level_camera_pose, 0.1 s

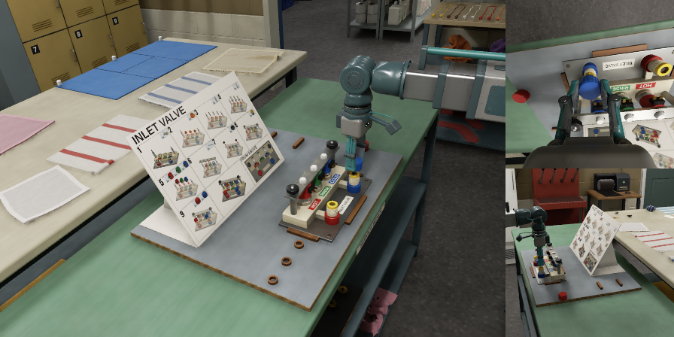R 204 597 923, 0 100 0, -61 0 -79, 35. Camera 709, -5 54 84, 100 9 0
R551649481500600500439500421035

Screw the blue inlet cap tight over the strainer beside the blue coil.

R551652481500600500439500421024
